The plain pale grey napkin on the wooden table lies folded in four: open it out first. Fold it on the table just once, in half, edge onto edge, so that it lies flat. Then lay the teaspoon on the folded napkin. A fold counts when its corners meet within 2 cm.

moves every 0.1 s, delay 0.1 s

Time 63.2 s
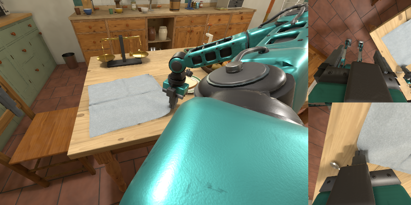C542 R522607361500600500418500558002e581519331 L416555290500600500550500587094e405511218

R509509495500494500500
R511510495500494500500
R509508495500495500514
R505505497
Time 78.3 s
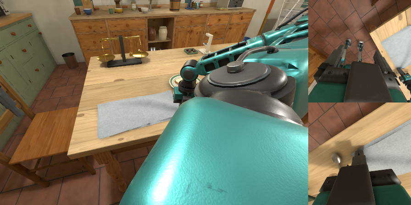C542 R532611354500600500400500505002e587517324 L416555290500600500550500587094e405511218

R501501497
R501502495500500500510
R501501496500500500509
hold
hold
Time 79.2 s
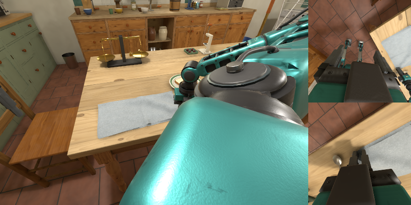C542 R532611353500600500400500505020e587517323 L416555290500600500550500587094e405511218

hold
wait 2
R504501499
R508502499
R511501499
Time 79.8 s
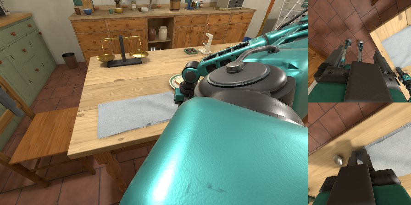C542 R534612353500600500400500505021e587516322 L416555290500600500550500587094e405511218

R511501500e505499492
R509502500e504501494
R506503500
R503503500
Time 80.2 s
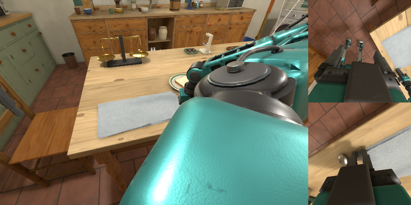C542 R538612353500600500400500505021e589516320 L416555290500600500550500587094e405511218

hold
hold
R502495500500501499500
R503486501500502499506
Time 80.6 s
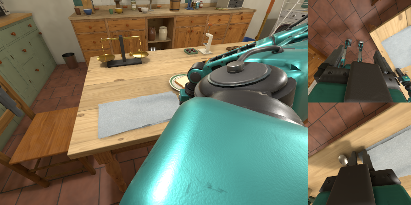C542 R538611353500600500400500506021e589515319 L416555290500600500550500587094e405511218

R507477506500504500500
R514472513500505500511
R522475521500505500500e507496485
R527483526500505500504e505500490
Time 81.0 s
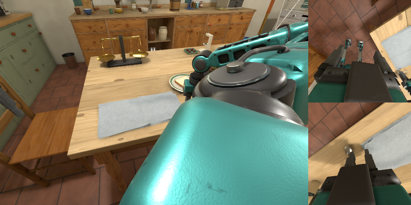C542 R543602357500600501401500512032e592513315 L416555290500600500550500587094e405511218

R528492527500506500500e502502497
R525499524500505499500e500503502
R515506514500504499500
R505511505
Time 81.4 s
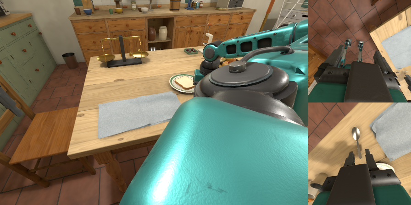C542 R554599368500600500402500520036e593514313 L416555290500600500550500587094e405511218

R501508501500501500500
hold
hold
R500508501500500500497
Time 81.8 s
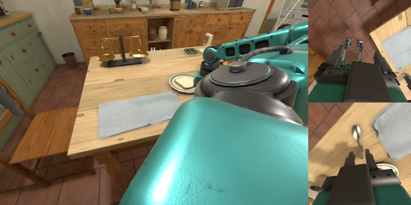C542 R555601368500600500402500521036e592514314 L416555290500600500550500587094e405511218

R500517501500500500495
R500520501500501500500
R501518501
R500515501
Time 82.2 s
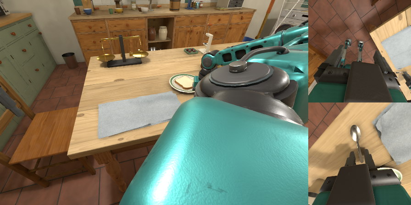C542 R555609368500600500402500522031e591516317 L416555290500600500550500587094e405511218

R500511501
R500506500
hold
hold
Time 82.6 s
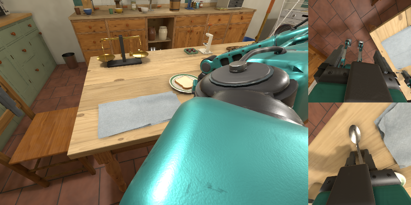C542 R555612369500600500402500522031e590517319 L416555290500600500550500587094e405511218

R500500500500500500490
hold
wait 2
R500500500500500500490
hold
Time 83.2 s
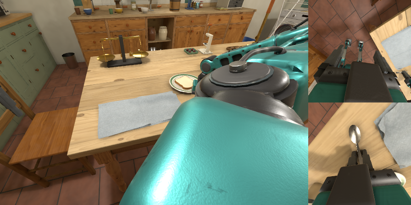C542 R555612369500600500402500522016e590517319 L416555290500600500550500587094e405511218

hold
hold
R500500500500500500494
R500500500500500500494
R500500500500500500494
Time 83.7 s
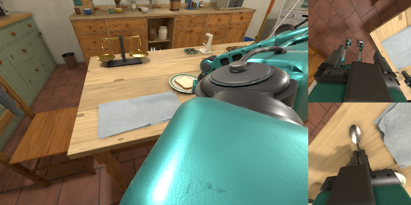C542 R555612369500600500402500522011e590517319 L416555290500600500550500587094e405511218

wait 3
R500499500
R500493500
R498485500
R491477499
R482473498e501497497
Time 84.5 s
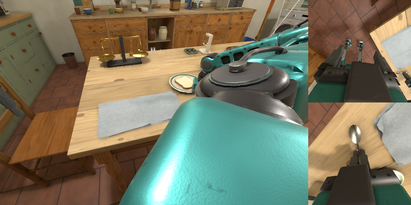C542 R554608369500600500402500522011e591515317 L416555290500600500550500587094e405511218

R470480497e497500505
R461491496e492504515
R460498496e488506520
R463499497e487506520
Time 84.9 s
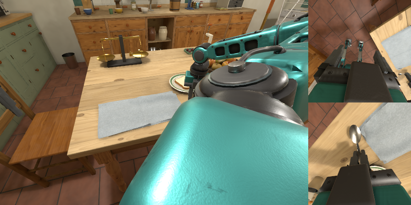C542 R540601367500600500402500522011e588516322 L416555290500600500550500587094e405511218

R473500497e490506515
R483500499e493504510
R491500500e498503504
hold
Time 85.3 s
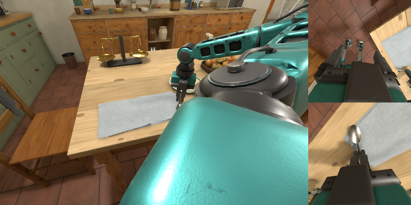C542 R529600366500600500402500522011e585518327 L416555290500600500550500587094e405511218

hold
hold
R510501501
R521502502
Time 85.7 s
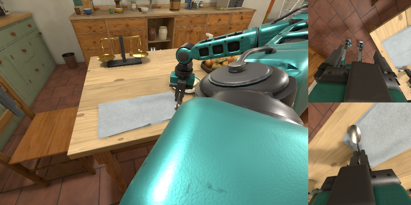C542 R531601367500600500402500522011e585518326 L416555290500600500550500587094e405511218

R534502503
R543503504
R546507504
R543511504
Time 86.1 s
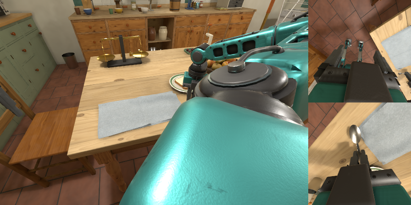C542 R546602368500600500402500522011e589515320 L416555290500600500550500587094e405511218

R526517502e505504493
R508521501
R500519501
R500513500500500499510
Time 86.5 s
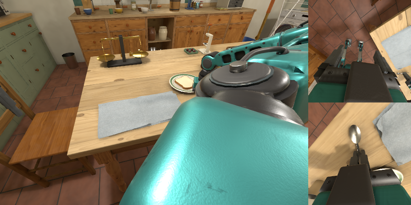C542 R555611369500600500402500522011e591516318 L416555290500600500550500587094e405511218

R500506499500500500503
R499501500500500500517
hold
R500500500
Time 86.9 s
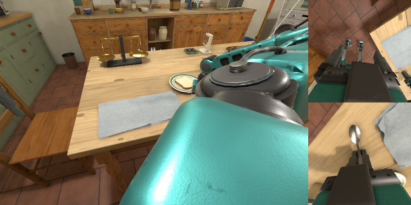C542 R555612369500600500402500522027e590517319 L416555290500600500550500587094e405511218

hold
hold
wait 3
R500492500500499500500
R497484499500497500487
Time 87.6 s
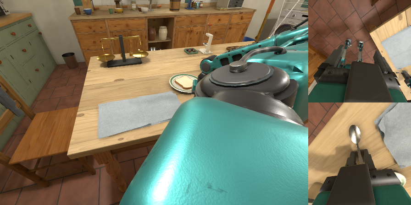C542 R555611369500600500402500521028e590516318 L416555290500600500550500587094e405511218

R487480494500495500500
R475480489500494500474
R464488486500494500500
R458497485500494500500
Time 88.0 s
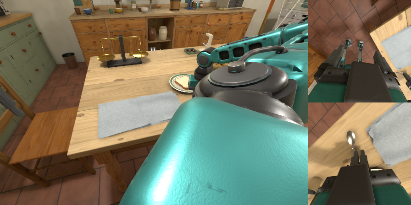C542 R545603365500600500401500513000e590514318 L416555290500600500550500587094e405511218

R460503487500494500500
R466505490500495500500e491510517
R478510494500497501500
R489516497
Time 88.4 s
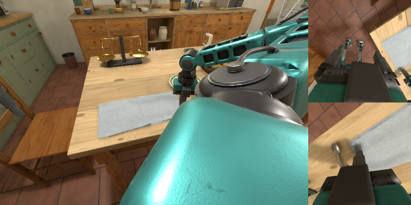C542 R530606360500600501400500506000e586518325 L416555290500600500550500587094e405511218

R497517498
R502513499
R508507499
R511503499
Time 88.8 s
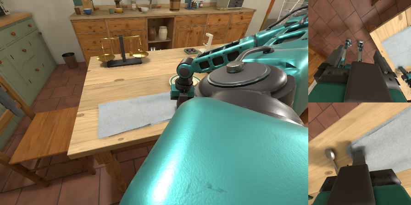C542 R530611359500600500400500506000e584518327 L416555290500600500550500587094e405511218

R512500499
R512500498
R511501498
R510501499
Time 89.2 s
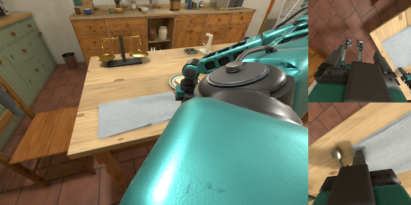C542 R535612359500600500400500506000e586517324 L416555290500600500550500587094e405511218

R506501500
R502502500
hold
hold
R501496498
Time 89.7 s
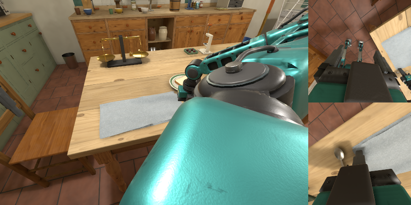C542 R537612359499600501400499506000e587516323 L416555290500600500550500587094e405511218

R502489497
R503482496
R504479495e507495486
R503482495e507497487
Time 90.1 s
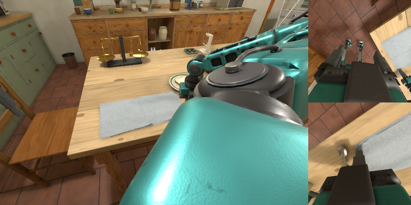C542 R539605357500600500400500506000e590513318 L416555290500600500550500587094e405511218

R502487497e504499492
R501493498
hold
hold
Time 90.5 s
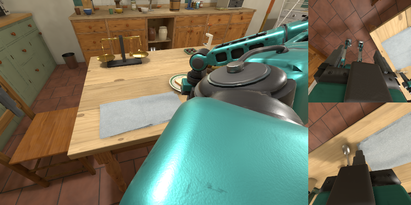C542 R539602356500600500400500506000e591513315 L416555290500600500550500587094e405511218

hold
R501499502500500500535
R503498504
R503498504
R502499503
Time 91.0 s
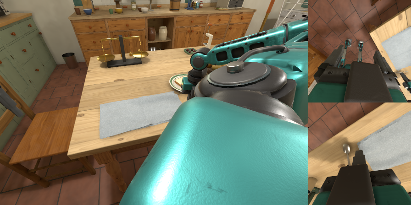C542 R540601357500600500400500506004e591513315 L416555290500600500550500587094e405511218

hold
hold
hold
hold
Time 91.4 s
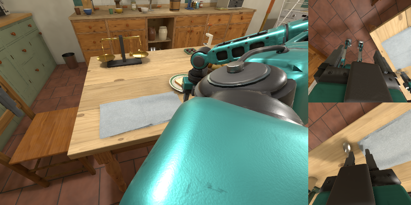C542 R540601357500600500400500506035e591513315 L416555290500600500550500587094e405511218

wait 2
R506501504500501500500
R513502509500504500497
R521504516500507500500
R526507521500508499500
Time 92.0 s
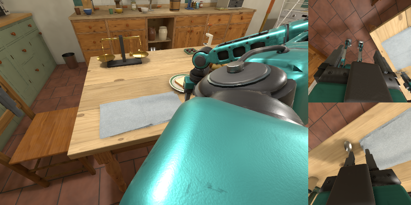C542 R544602360500600500400500510035e591513315 L416555290500600500550500587094e405511218

R526512521500508500500
R521516517500507500500
R512516510
R504515503e498508506
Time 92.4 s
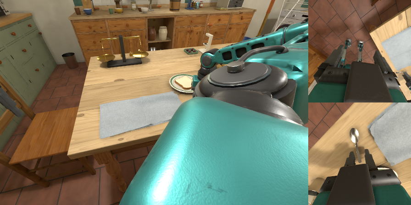C542 R554607368500600500402500521032e590515317 L416555290500600500550500587094e405511218

R500513500500500500497
R500510500
R500505500
hold
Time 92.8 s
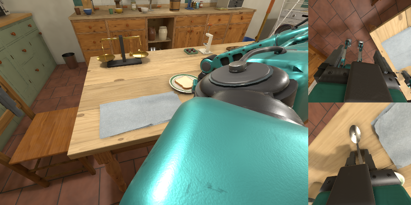C542 R555613369500600500402500521029e590517319 L416555290500600500550500587094e405511218

hold
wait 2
R500500500500500500491
hold
hold
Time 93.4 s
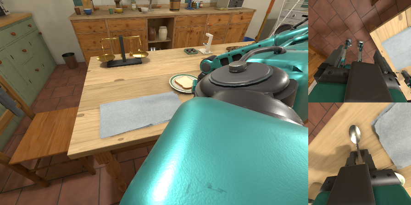C542 R555612369500600500402500521022e590517319 L416555290500600500550500587094e405511218

hold
R500500500500500500490
hold
hold
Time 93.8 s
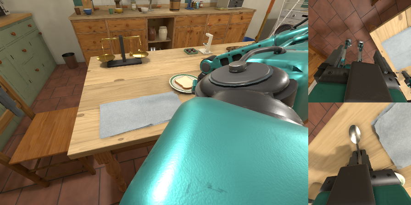C542 R555612369500600500402500521012e590517319 L416555290500600500550500587094e405511218

hold
R500500500500500500494
R500500500500500500494
R500500500500500500494
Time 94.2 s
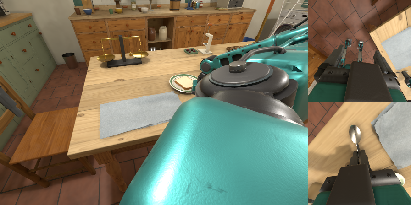C542 R555612369500600500402500521011e590517319 L416555290500600500550500587094e405511218

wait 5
R500496500
R500488500
R494479499
R484471498
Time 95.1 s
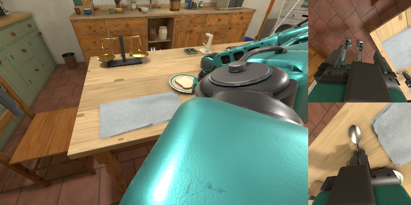C542 R553607368500600500402500521011e591515317 L416555290500600500550500587094e405511218

R472474498
R461486497
R454496497
R451499496e484512526
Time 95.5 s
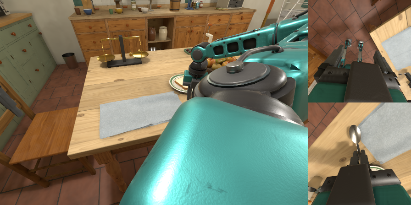C542 R540600368500600500402500521011e589514320 L416555290500600500550500587094e405511218

R450499496e483514526
R451499497e479514527
R452500496
R451500496
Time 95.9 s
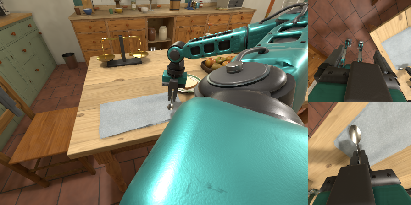C542 R516599366500600500402500521011e578521335 L416555290500600500550500587094e405511218

R451500496
R452500497
R460508497
R473521498
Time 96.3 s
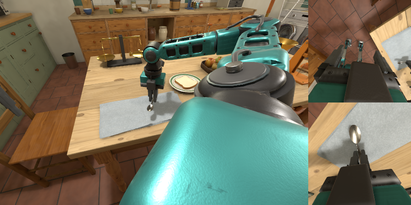C542 R495601364500600500402500521011e564528346 L416555290500600500550500587094e405511218

R487526499
R496521500
R499514500
R500510500
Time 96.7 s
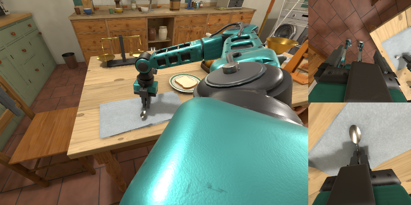C542 R491610364500600500402500521011e559531348 L416555290500600500550500587094e405511218

R501507500
hold
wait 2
R500499500500500500510
R500500500500500500504
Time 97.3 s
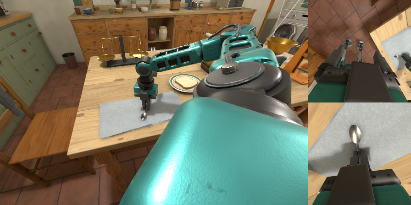C542 R492612364500600500402500521011e559532348 L416555290500600500550500587094e405511218

R500500500
hold
R500500500500500500515
hold
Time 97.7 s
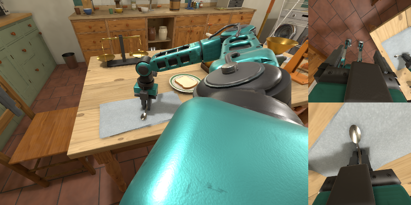C542 R492612364500600500402500521015e559532348 L416555290500600500550500587094e405511218

hold
hold
hold
hold
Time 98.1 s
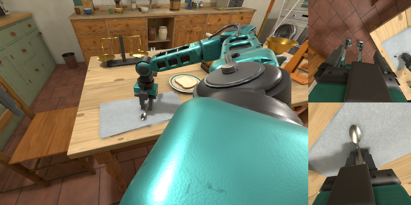C542 R492612364500600500402500521031e559532348 L416555290500600500550500587094e405511218

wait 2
R500495500
R500488500
R504478497500500500508
R509468493
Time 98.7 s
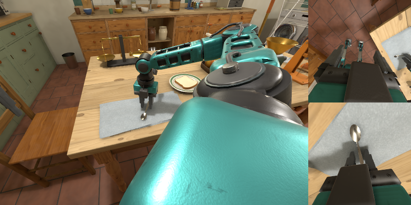C542 R492608364500600500402500521031e560531348 L416555290500600500550500587094e405511218

R517464488500500500524
R525467482
R528470479500500500522e530487478
R528473479
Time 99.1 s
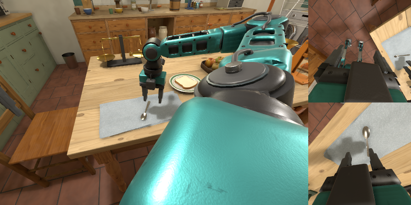C542 R502591356500600501402500521064e573524339 L416555290500600500550500587094e405511218

R523478483499500500511
R516485488499500499500
R509491494
R504497498
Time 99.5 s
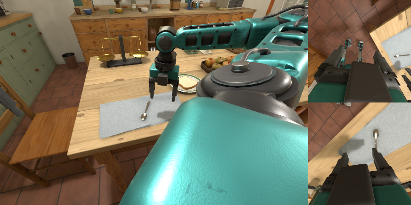C542 R509584351500600500402500521075e580521333 L416555290500600500550500587094e405511218

hold
hold
hold
hold
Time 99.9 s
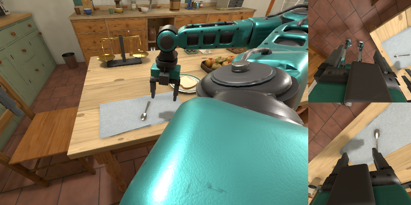C542 R510584351500600500402500521075e581521332 L416555290500600500550500587094e405511218

hold
hold
hold
hold
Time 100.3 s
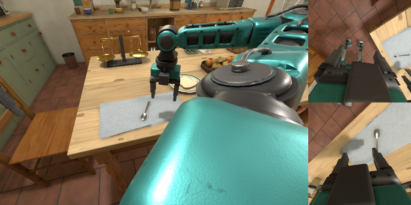C542 R510584351500600500402500521075e581521332 L416555290500600500550500587094e405511218

done
